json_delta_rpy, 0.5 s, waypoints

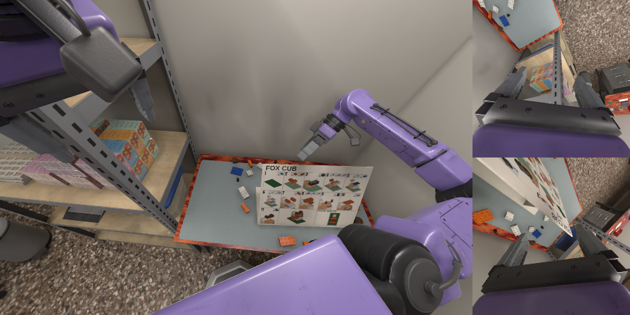R 400 -394 307, -4 58 -81, -54 67 51, 94. L 328 78 621, 26 14 -96, -45 89 1, 94. Base. Camera 122 -26 756, 59 -21 -78, -34 -94 0

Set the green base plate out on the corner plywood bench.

{"right": {"position": {"x": 57.2, "y": -57.2, "z": -27.2}, "rotation": {"roll": -18.5, "pitch": -6.5, "yaw": 21.3}}, "left": {"position": {"x": -0.1, "y": 0.1, "z": 0.1}}}
